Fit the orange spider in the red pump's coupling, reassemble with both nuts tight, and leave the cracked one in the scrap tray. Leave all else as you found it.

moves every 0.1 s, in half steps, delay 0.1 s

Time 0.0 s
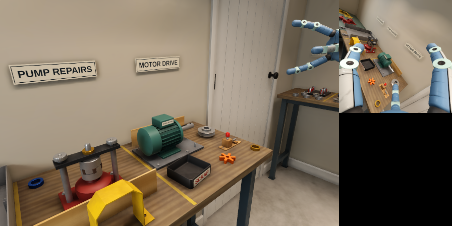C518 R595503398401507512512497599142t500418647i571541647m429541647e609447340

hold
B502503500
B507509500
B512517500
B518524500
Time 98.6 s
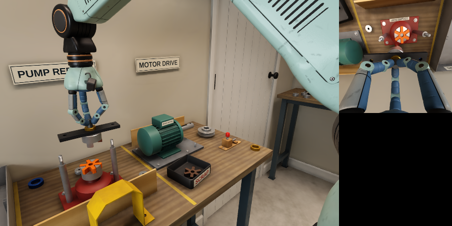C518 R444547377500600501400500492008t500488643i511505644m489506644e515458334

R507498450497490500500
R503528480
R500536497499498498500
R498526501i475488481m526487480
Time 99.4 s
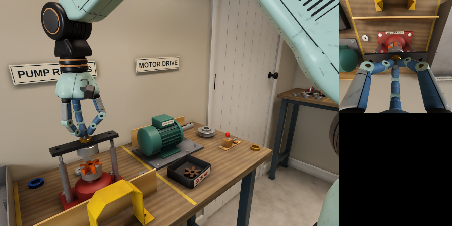C518 R446550365500600500401500485008t500488643i511506644m489506644e517454329

hold
hold
R501500502
hold
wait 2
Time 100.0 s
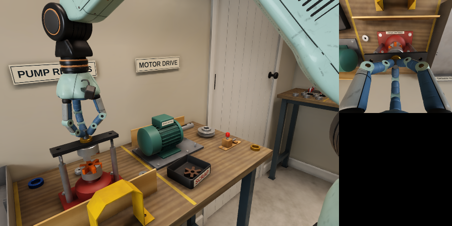C518 R446550365500600500401500485008t500488643i511506644m489506644e517454329

R500498497
R501498494500502500500
R502502496500504500500
R502506499
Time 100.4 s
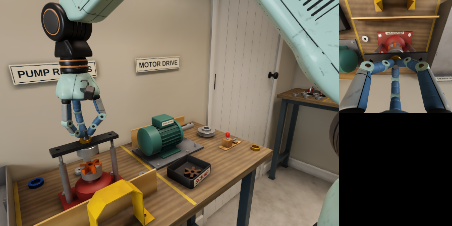C518 R446551365500600500401500486008t500488643i511506644m489506644e517454329

R502508499
R500508500
R500508500
R500508500t500517490i474489481
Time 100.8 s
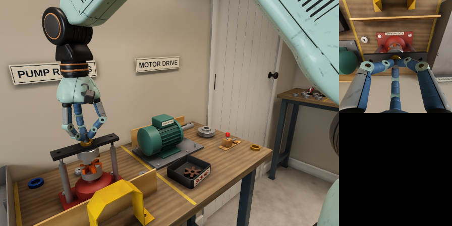C518 R446553365500600500401500486008t500488643i511506644m489506644e517454329

R500510500
R500510500
R500512500
R500498500
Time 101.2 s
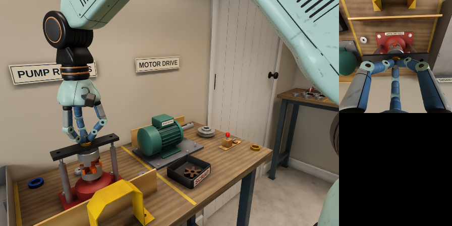C518 R446554365500600500401500486008t500488643i511506644m489506644e516455330

R500498500
hold
hold
hold
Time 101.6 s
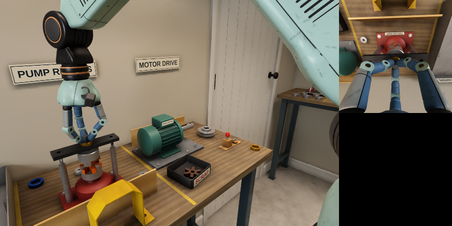C518 R446554365500600500401500486008t500488643i511506644m489506644e516455330

hold
R500498500
R498500501
R497500502
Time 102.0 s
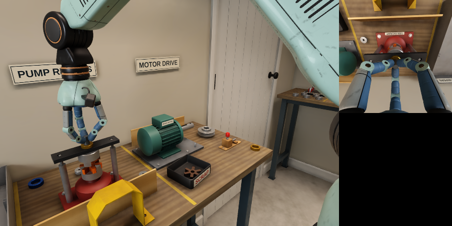C518 R446554365500600500401500486008t500488643i510506644m489506644e516455330

R496498498
R498498494
R500498493
R504498495m527488480
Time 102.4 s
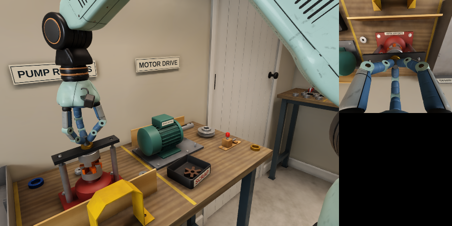C518 R445555365500600500401500486008t500488643i510506644m489506644e516455330

R505498496
R506496498
R506496501
R504498505
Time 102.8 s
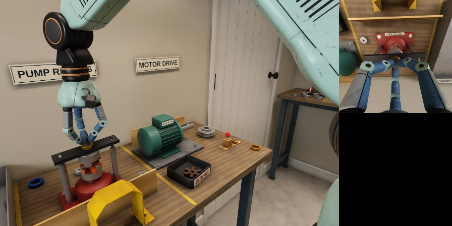C518 R446555364500600500401500486008t500489643i510506644m489506644e517455329

R501498504
R498496504
R494496502
R494498499
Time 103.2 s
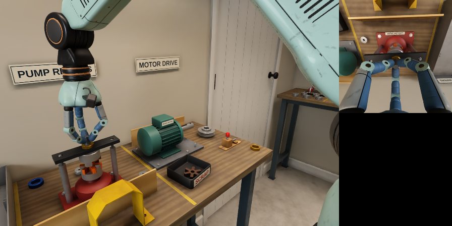C518 R446555365500600500401500486008t500489643i511506644m489506644e516455330

R499500496i473488480
R504502495
R503506498
R502508499
